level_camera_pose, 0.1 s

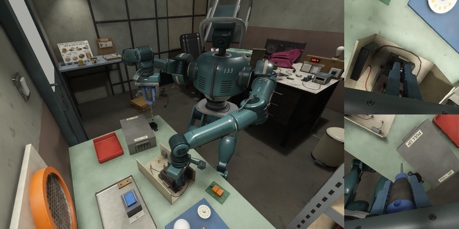R -121 365 689, 1 100 0, -99 1 11, 32. L 13 602 393, 1 100 -1, -52 0 -85, 7. Base. Camera 662, -2 56 83, 100 3 0
R470591422501600500401501511032 L503650348501600499448500415007 B500500500

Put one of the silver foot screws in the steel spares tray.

R470591422501600500401501511000 L503639348501600499448500415000
